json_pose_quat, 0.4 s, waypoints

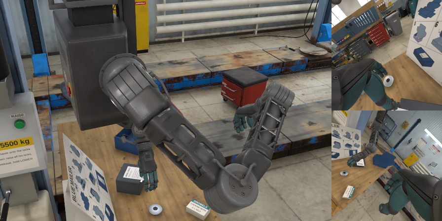R 463 -168 1238, 11 3 -99, -16 99 1, 43, tips 15 18 124, 21 75 125, 4 76 125, -13 76 122. L 160 56 929, -6 0 -100, 3 100 0, 77, tips 15 -1 124, 21 -93 125, 4 -93 125, -13 -93 122. Base. Camera -160 -922 1879, 34 79 -51, 92 -39 1
{"right": {"position": [0.463, -0.168, 1.238], "rotation": [0.057, -0.082, 0.995, 0.008], "gripper": 0.043, "thumb": [0.015, 0.018, 0.124], "index": [0.021, 0.075, 0.125], "middle": [0.004, 0.076, 0.125], "ring": [-0.013, 0.076, 0.122]}, "left": {"position": [0.160, 0.056, 0.929], "rotation": [0.031, -0.017, -0.999, -0.002], "gripper": 0.077, "thumb": [0.015, -0.001, 0.124], "index": [0.021, -0.093, 0.125], "middle": [0.004, -0.093, 0.125], "ring": [-0.013, -0.093, 0.122]}, "base": [0.000, 0.000, 0.000]}

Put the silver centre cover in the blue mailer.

{"right": {"position": [0.462, -0.169, 1.238], "index": [0.021, 0.076, 0.125]}, "left": {"position": [0.166, -0.023, 0.917], "rotation": [0.000, -0.033, -0.999, -0.003], "gripper": 0.081, "thumb": [0.015, 0.001, 0.124], "index": [0.021, -0.095, 0.125], "middle": [0.004, -0.095, 0.125], "ring": [-0.013, -0.095, 0.122]}, "base": [0.000, -0.001, 0.000]}
